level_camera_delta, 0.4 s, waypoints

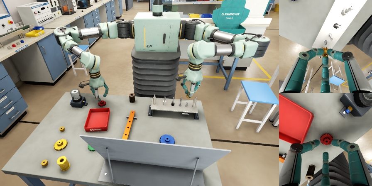R -265 619 776, 0 100 0, -2 0 100, 38, tips 0 -27 146, 24 14 147, -24 14 147. L 253 532 681, 0 100 0, -79 0 62, 11, tips 0 13 147, 12 -7 146, -11 -7 146. Base. Camera 687, -2 61 79, 100 3 0

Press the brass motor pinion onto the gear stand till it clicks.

R500500500500500500499t500500500i500500500m500500500 L497513501500500504489t500488495i487509492m512507493 B500500500
